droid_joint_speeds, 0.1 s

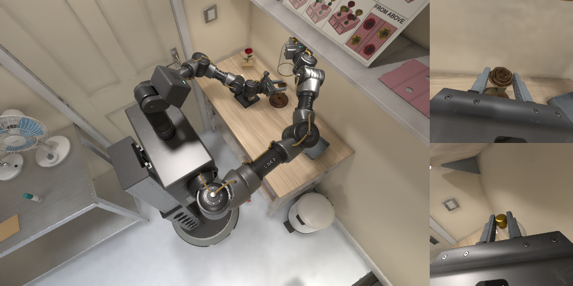R joints 86 -1 -67 54 -27 -1 -107, 761 169 444, 52 84 -17, 85 -53 0, 23. L joints 67 32 -100 83 17 -37 82, 760 172 141, 93 -24 -28, -25 -97 0, 48. Torso joints 805. Base. Camera 51 -429 1139, 16 44 -88, 85 -52 -10

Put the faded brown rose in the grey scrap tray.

[0.00, 0.00, 0.00, 0.00, 0.00, 0.00, 0.00, 0.99, 0.00, 0.00, 0.00, 0.00, 0.00, 0.00, 0.00, 0.73, 0.000, 0.000, 0.000, 0.00]
